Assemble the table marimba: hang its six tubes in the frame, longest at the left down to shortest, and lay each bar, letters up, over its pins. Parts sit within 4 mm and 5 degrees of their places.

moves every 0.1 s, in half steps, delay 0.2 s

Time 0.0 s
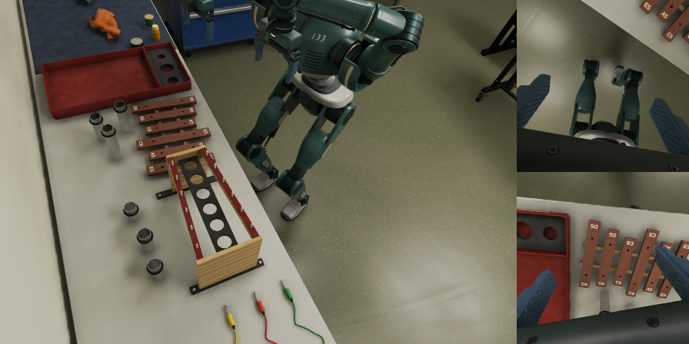C553 R466674523500600500570500429110e464632598 L525654454500600500430500571110e598613449

hold
R500496500 L500496500
R500484500e500484500 L500484500e500484500
R500468500e500466500 L500468500e500466500
R500456500e500458500 L500456500e500458500
R500450500e501456498 L500450500e499458502
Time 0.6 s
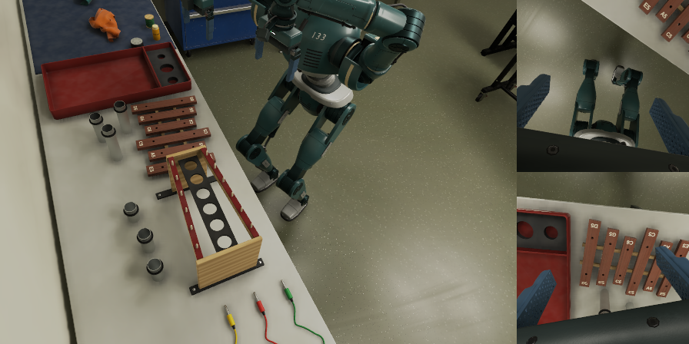C553 R466671523500600500570500429110e464631598 L525651454500600500430500571110e598612449

R500452500e501458498 L500452500e499458502
R500456500e500460500 L500456500e499460502
R500462500e500462500 L500462500e500462500
R500464500e500462500 L500464500e501462498
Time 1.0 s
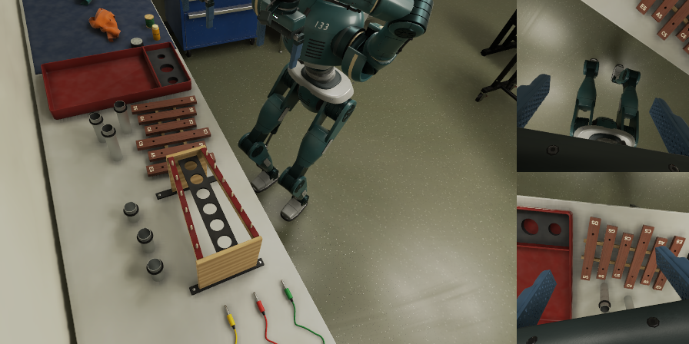C553 R466661523500600500570500429110e464621598 L525641454500600500430500571110e598603450

R500464500e500462500 L500464500e501462498
R500464500e500462500 L500464500e500460500
R500472500e499464502 L500472500e501462498
R500486500e499478502 L500486500e502476497
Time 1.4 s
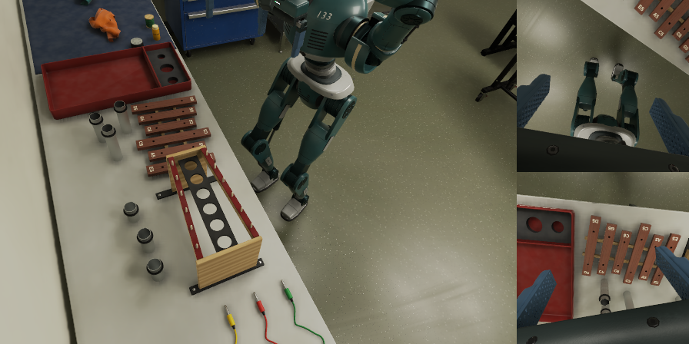C553 R466652523500600500570500429110e464613597 L525632454500600500430500571110e598594450

hold
hold
R500500500
hold
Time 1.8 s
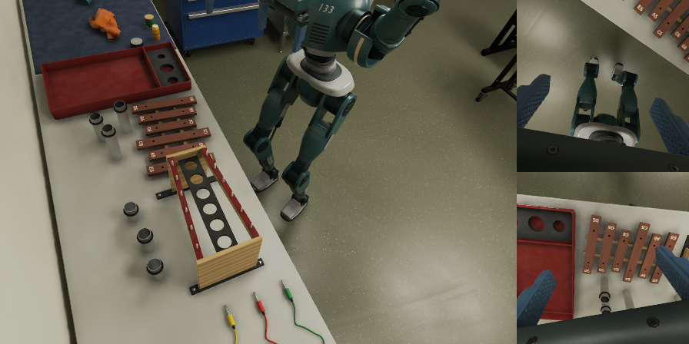C553 R466650523500600500570500429110e464608598 L525630454500600500430500571110e598589449

hold
B502502500
B507506501
B513511503
B519517504
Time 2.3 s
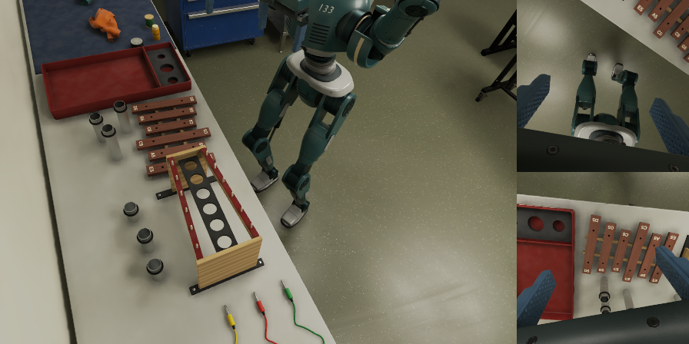C553 R466650523500600500570500429110e464608597 L525630454500600500430500571110e598589449

B525521505
B529525506
B533528507
B536531508
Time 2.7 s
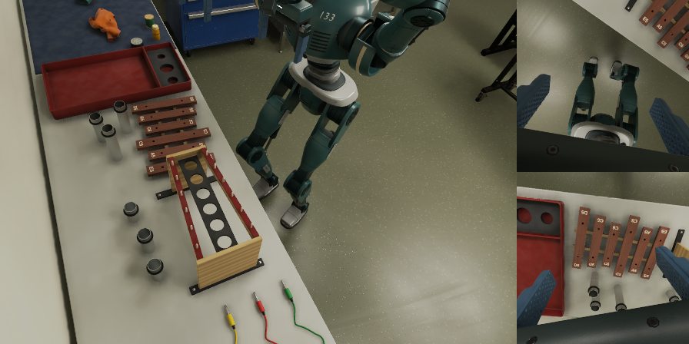C553 R465650509500600500571500430110e463608586 L525630441500600500429500570110e599589439

B539534508
B540535508
B541536509
B542536509
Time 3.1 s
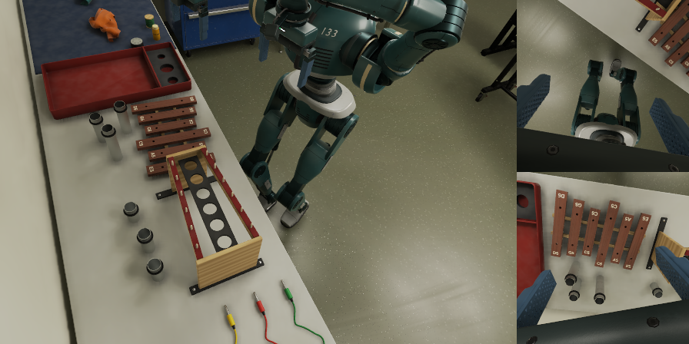C553 R464650484500600500573500432110e460608562 L526630418500600500427500568110e600589418

B541536509
B540535508
B537532508
B534529507
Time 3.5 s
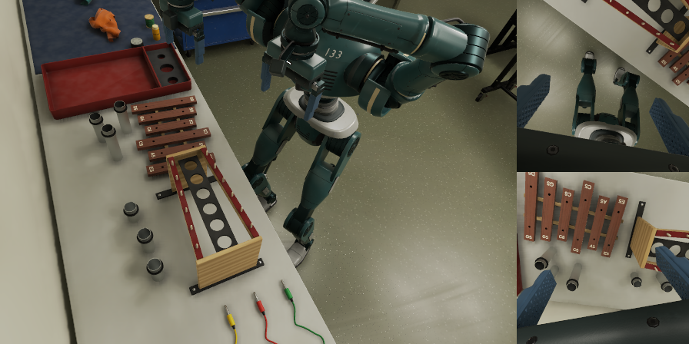C553 R464650457500600500575500434110e458608535 L528630392500600500425500566110e601589395

B529525506
B525522505
B521518504
B515513503
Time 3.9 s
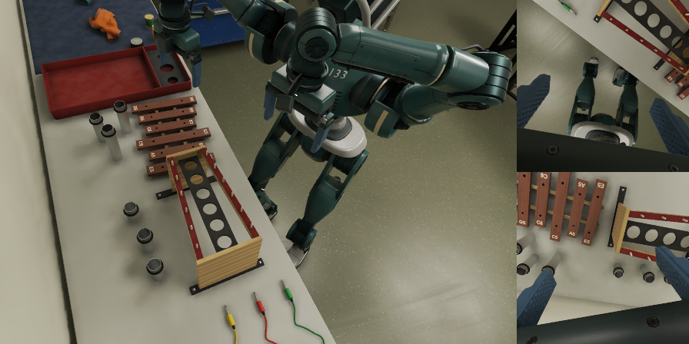C553 R465650435500600500576500435110e457608512 L530630372500600501424500565110e603589375

B509508502
hold
hold
hold
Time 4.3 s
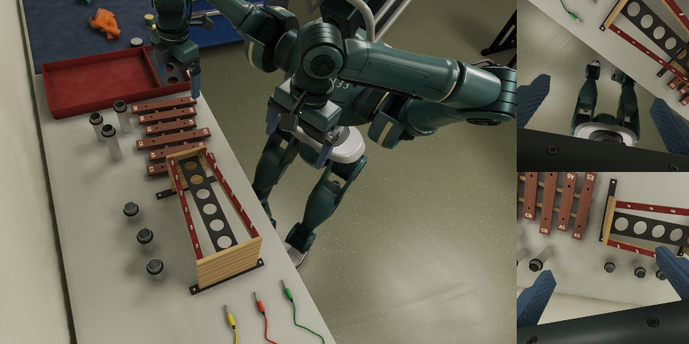C553 R465650427500600500577500436110e456608501 L531630364500600501423500564110e604589366

hold
hold
R482510505500512500460 L519500484
R460522512500524500460 L540500467
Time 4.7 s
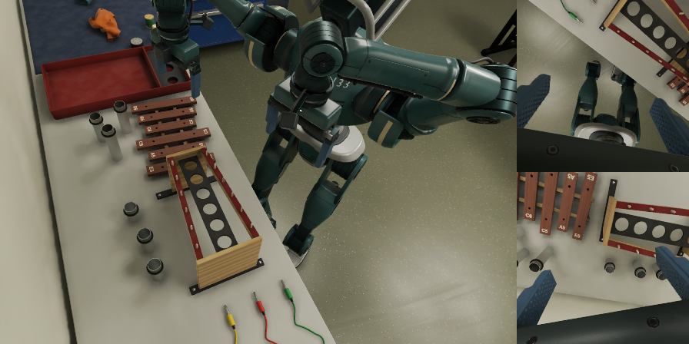C553 R465650427500600500577500436110e456608501 L530630364500600500423500564110e604589366

R439532519500538500460 L557500452
R425540524500548500500 L567500442e559518485
R418544524500552500500 L572498438e560520487
R417544526500554500500 L570498441e556524485
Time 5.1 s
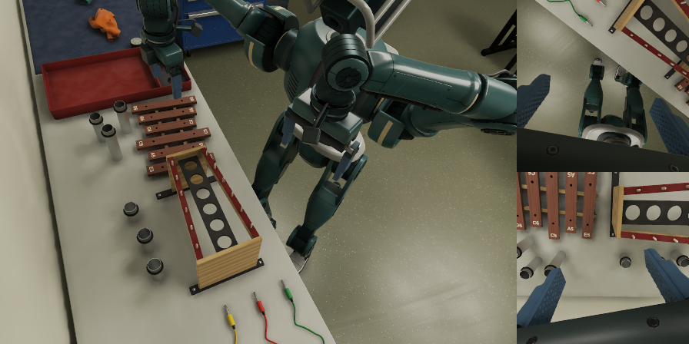C553 R455655430500600500560500420083e455612504 L540630356500600501423499564110e611592363

R414544526502554501500e487536515 L556500451e544520489
R414546526502554501500 L541502465
R413546528500554500500 L520500482
R415544529500554500500e488536507
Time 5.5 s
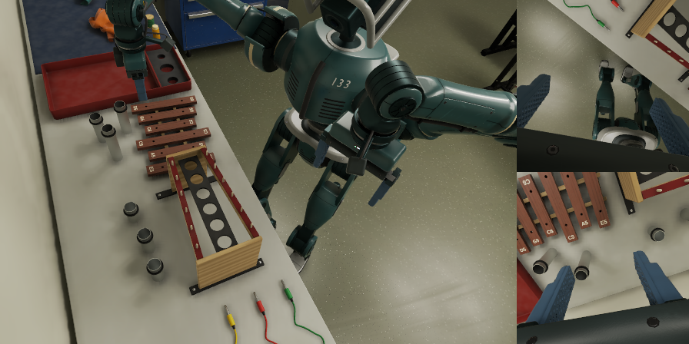C553 R436665436500600500524500403066e452619509 L554630344500600501423499564110e623596360

R416546527500554500500
R417546526501552503500
R418548524501554503500e490526490
R424556523500554500500
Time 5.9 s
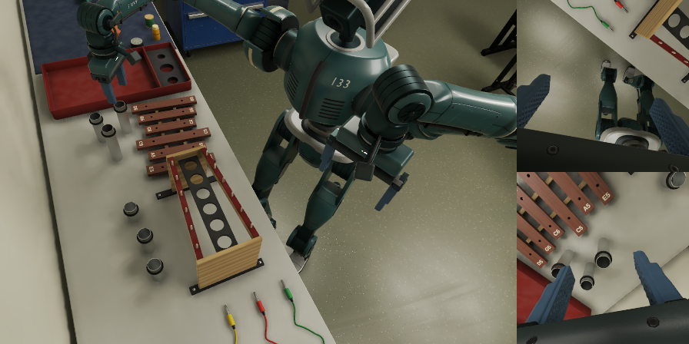C553 R417675442501600500482500402066e450626510 L555630343500600501423500564110e625597359

R436568519500552500500
R448580515501550503500e487534487
R467586509501532503500
R482586505
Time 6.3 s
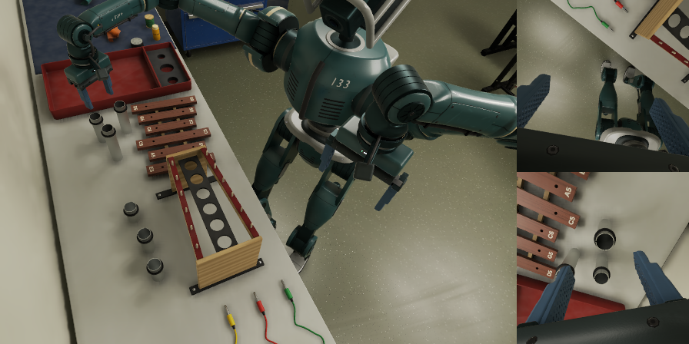C553 R401689446501600500444501417066e447632507 L555630343500600501423500564110e625597359

R493568500
R498546499
R501524498
hold
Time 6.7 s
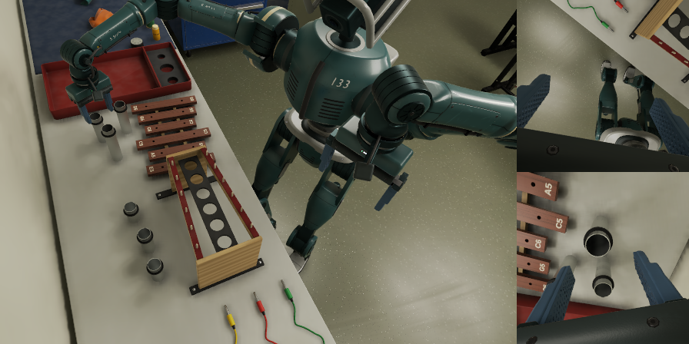C553 R398706447500600500437500423066e445638505 L555630343500600501423500564110e625597359

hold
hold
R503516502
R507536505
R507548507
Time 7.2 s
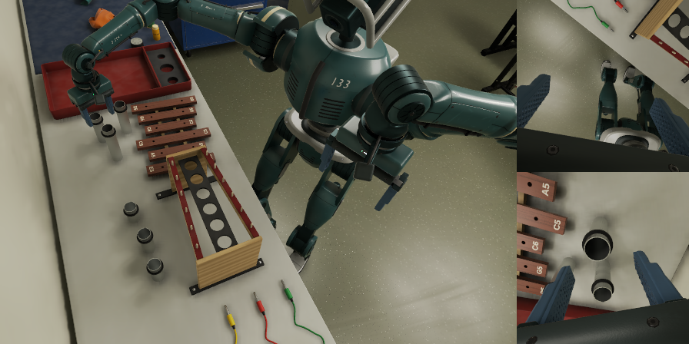C553 R398708447500600500437500422066e445639505 L555630343500600501423500564110e625597359

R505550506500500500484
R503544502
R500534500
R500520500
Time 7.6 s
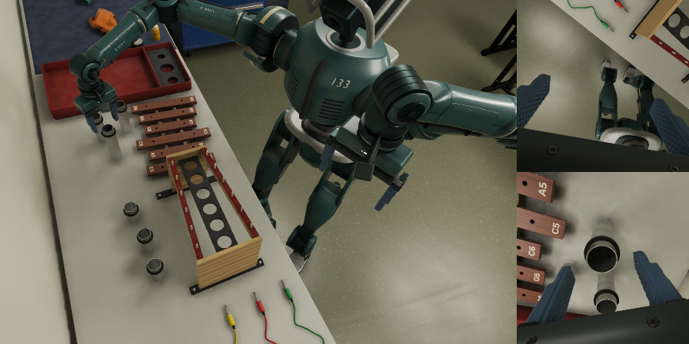C553 R399717448500600500437500422061e445643505 L555630343500600501423500564110e625597359

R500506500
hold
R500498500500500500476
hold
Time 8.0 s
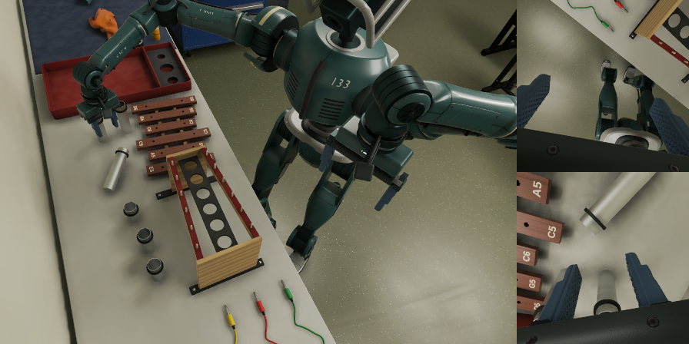C553 R399722448500600500437500422050e445644505 L555630343500600501423500564110e625597359

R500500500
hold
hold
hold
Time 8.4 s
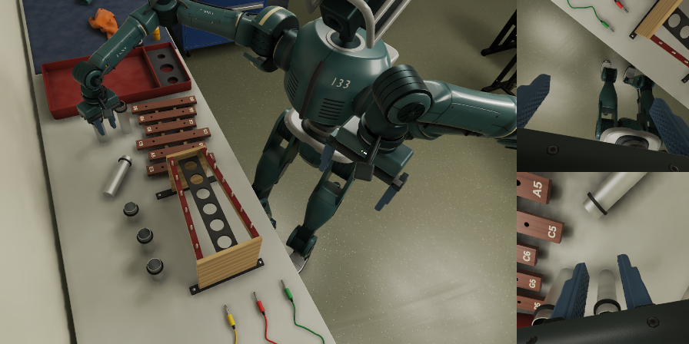C553 R399722448500600500437500422028e445644505 L555630343500600501423500564110e625597359

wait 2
R507512493490522500530
R515524486479544502500
R519528484473552501500
R520528482472554498500
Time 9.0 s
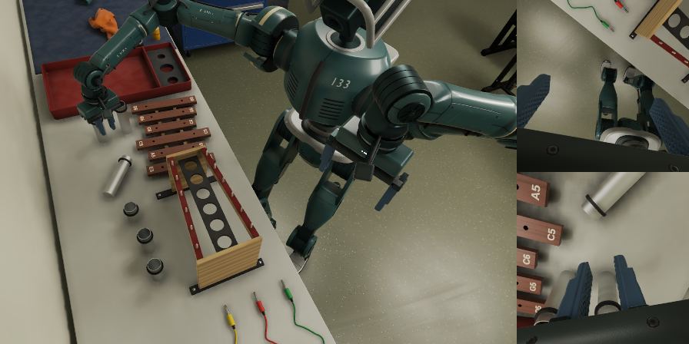C553 R400723448500600497432498427028e445645506 L555630343500600501423500564110e625597359

R518528481472552495500
R518528481471552492500
R517528482471552490500
R516528484472550488500
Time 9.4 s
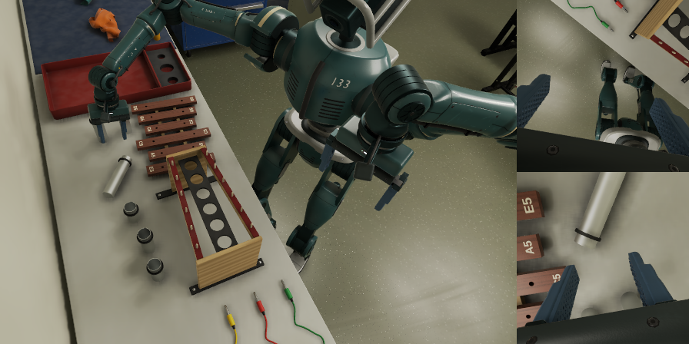C553 R404729444496597477409487461056e447648514 L556630343500600501423500564110e625597359

R515530486471548485500
R511532488471546485500
R505532493479532488500
R501530498490516493500
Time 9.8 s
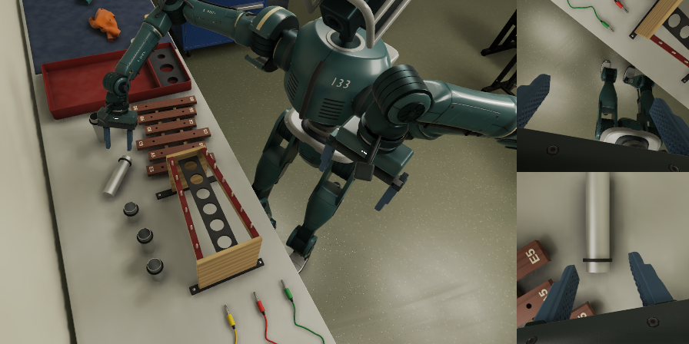C553 R408736440493591459400493502056e449651519 L556630343500600501423500564110e625597359

R501518498497506498500
hold
hold
R499500502
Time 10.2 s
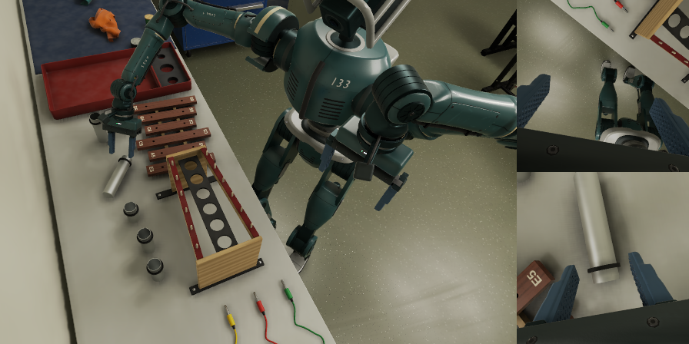C553 R409742439491587451402500519056e449653519 L555630343500600501423500564110e625597359

hold
R499504497
R501518488
R499534477
